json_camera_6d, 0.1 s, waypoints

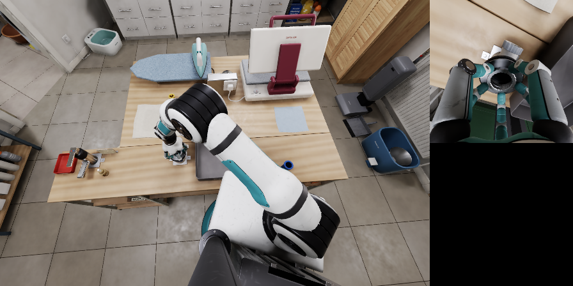R -211 49 963, 0 42 91, 90 39 -18, 55, tips 0 -36 147, 33 -11 147, 22 29 147, -20 28 146, -34 -11 147. Base. Head 17 65. Camera 1008, 0 -42 -91
{"arm": {"position": [-0.211, 0.049, 0.963], "rotation": [0.429, -0.821, 0.377, 0.903, 0.391, -0.178], "gripper": 0.055, "thumb": [0.000, -0.036, 0.147], "index": [0.033, -0.011, 0.147], "middle": [0.022, 0.029, 0.147], "ring": [-0.020, 0.028, 0.146], "little": [-0.034, -0.011, 0.147]}, "base": [0.000, 0.000, 0.000], "head": [0.290, 1.141]}

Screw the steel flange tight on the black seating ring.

{"arm": {"position": [-0.211, 0.048, 0.961], "rotation": [0.377, -0.842, 0.386, 0.926, 0.343, -0.157], "gripper": 0.054, "thumb": [0.000, -0.035, 0.146], "index": [0.033, -0.010, 0.146], "middle": [0.021, 0.028, 0.146], "ring": [-0.020, 0.028, 0.146], "little": [-0.032, -0.010, 0.146]}, "base": [0.000, 0.000, 0.000], "head": [0.290, 1.141]}
